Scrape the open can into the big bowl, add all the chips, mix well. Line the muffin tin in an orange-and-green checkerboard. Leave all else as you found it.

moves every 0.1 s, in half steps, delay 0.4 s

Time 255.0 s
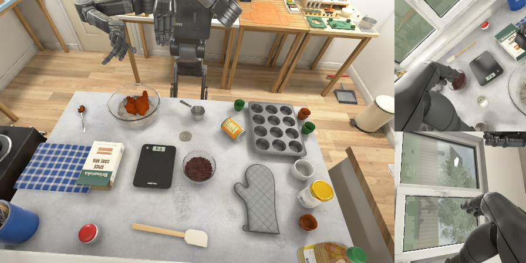C555 R420623423468522408577449461096t515488623i521606624m504606625r487607622l472604602e360625532 L472600435500600500508500600096t515512623i521394624m504394625r487393622l472396602e538596476

hold
Li499500500m500508500r500502501
Li497500500m500530494r500525500l501510505
Li495500500m501553474r501555484l504540505
Li495500500m502550454r502559458l507562483
Lm502529458r502537446l506551456
Lm501509476r501512463l503523457
Lr501501485l500502474
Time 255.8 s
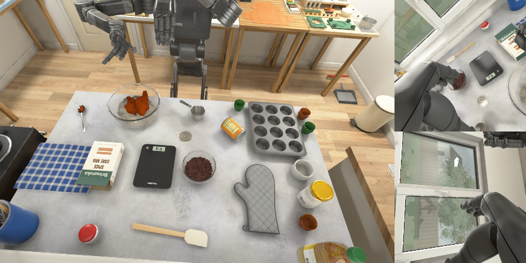C555 R420623423468522408577449461096t515488623i521606624m504606625r487607622l472604602e360625532 L472600435500600500508500600092t515512623i519394624m504416622r487410623l473402606e538596476

Lm500500498r500499497l500500494
Lm500500499r500500498l501500498
Lr500500499l501500498 B503502495
Ll501500498 B509506485
Ll500500499 B517511472
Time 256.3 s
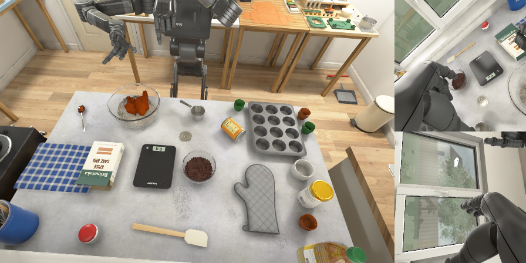C555 R420623423468522408577449461096t515488623i521606624m504606625r487607622l472604602e360625532 L472600435500600500508500600072t515512623i515395624m506456575r490460567l478461562e538596476

Ll500499499 B524515460
B530519450
B536523440
B541526432
B546527425
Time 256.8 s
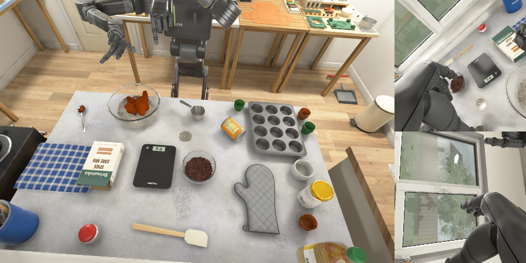C555 R415622424463522410574449457096t515488623i521606624m504606625r487607622l472604602e362625535 L467600433500600500514500599072t515512623i515395624m506456575r490460566l479462560e536596466

B549528421
B550529419
B549530419
B549529419
B547528423
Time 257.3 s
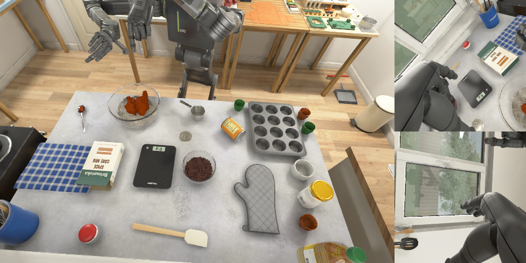C555 R396622423443522421562449441096t515488623i521606624m504606625r487607622l472604602e370625545 L449600419500600500536500593072t515512623i515395624m506456575r490460566l479461559e521596435

B544526428
B539524435
B533520444
B527517455
B522514464
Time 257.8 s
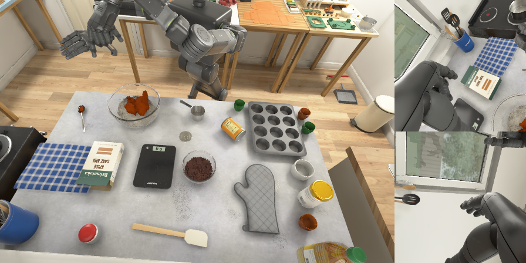C555 R371623428423522440543449425096t515488623i521606624m504606625r487607622l472604602e382625553 L421600410500600500561500579072t515512623i515395624m506456575r490460566l479461559e496596406

B514509477
B506504489
hold
hold
hold
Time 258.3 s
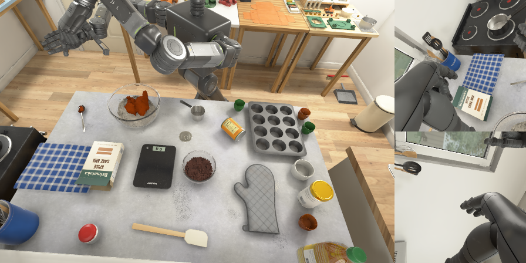C555 R358623436414522455529449419096t515488623i521606624m504606625r487607622l472604602e389625556 L403600408500600500574500567072t515512623i515395624m506456575r490460566l479461559e479596393

hold
hold
hold
hold
hold
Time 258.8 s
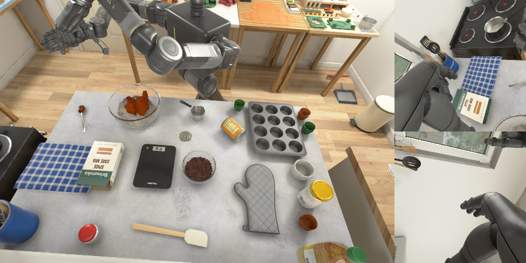C555 R357622437413522455529449419096t515488623i521606624m504606625r487607622l472604602e389625556 L403600410500600500575500566072t515512623i515395624m506456575r490460566l479461559e478596393

hold
hold
hold
hold
hold
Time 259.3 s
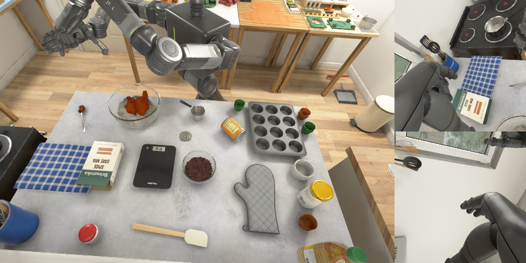C555 R357623436413522455529449419096t515488623i521606624m504606625r487607622l472604602e389625556 L403600409500600500575500566072t515512623i515395624m506456575r490460566l479461559e479596393

hold
hold
hold
hold
hold
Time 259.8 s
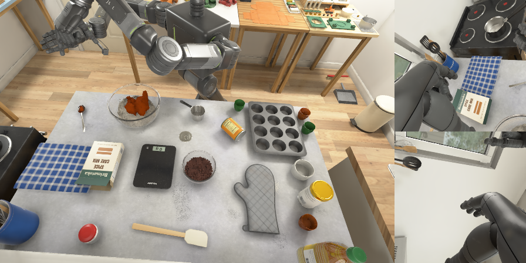C555 R357623436413522455529449419096t515488623i521606624m504606625r487607622l472604602e389625556 L403600409500600500575500566072t515512623i515395624m506456575r490460566l479461559e478596393

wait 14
L524522465500496500500t500495502i500511502e531502464
L545546432500490500500t500490501i500516500e560504433
L561560406500486500500t500489501i500516496e587504417
L562562408501488501500t500489500i500512489e588502427
L560560411501488501500t500490495i501511484e582514437
L557560413500488500500t500489489i501510488e571530446
L556560415499486499500t500488483i501509493e565542451
L556560415500488500500t500490487i500503499e567544456
